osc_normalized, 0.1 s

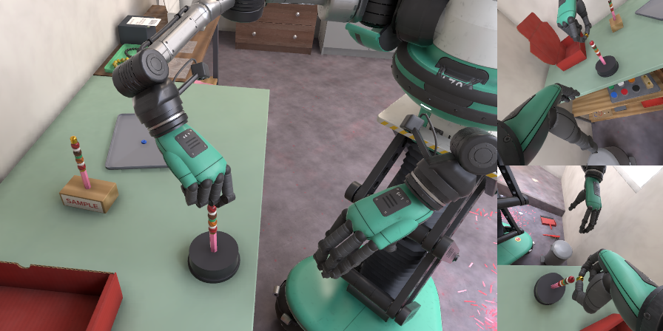R 557 -161 171, 0 0 -100, -15 99 0, 1, tips 18 35 106, 18 57 108, 6 45 62, -10 43 56, -22 42 51. L 437 52 146, 1 -1 -100, -86 51 -1, 96, tips 15 12 123, 21 -106 124, 4 -106 125, -13 -107 122, -28 -104 102. Camera 829 191 617, -55 -54 -64, -72 69 5

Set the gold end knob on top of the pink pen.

[-0.017, 0.004, -0.030, 0.000, 0.000, 0.000, 1.00, 0.000, 0.000, 0.000, 0.000, 0.000, 0.000, 0.000, 0.000, 0.000, 0.000, 0.000, 0.000, 0.000, 0.000, 0.000, 0.000, 0.000, 0.000, 0.000, 0.000, 0.000, -1.00, 0.000, 0.000, 0.000, 0.000, 0.000, 0.000, 0.000, 0.000, 0.000, 0.000, 0.000, 0.000, 0.000, 0.000, 0.000]
